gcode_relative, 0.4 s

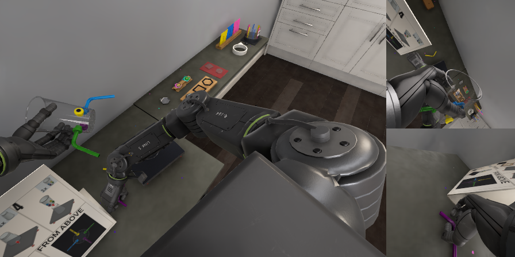R 412 33 -3, 0 0 -100, -30 95 0, 9, tips 15 24 90, 15 55 91, 6 36 62, -9 34 56, -18 33 50. L 493 8 382, 49 -87 -5, -18 -16 97, 57, tips 12 -1 105, 17 -70 105, 3 -70 105, -11 -68 102, -23 -69 92. Base. Head -41 54. Camera 108 -47 703, 44 -39 -81, -66 -75 0

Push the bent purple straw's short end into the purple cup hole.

T1 G91 G1 X0.0 Y0.0 Z0.0 A0.0 B0.0 C0.0 S3.0
T1 M100 (thumb) -0.1 4.8 0.9
T1 M100 (index) 0.1 -4.3 -0.2
T2 G91 G1 X0.0 Y0.0 Z0.0 A0.0 B0.0 C0.0 S42.2
T2 M100 (thumb) 0.8 1.1 0.1
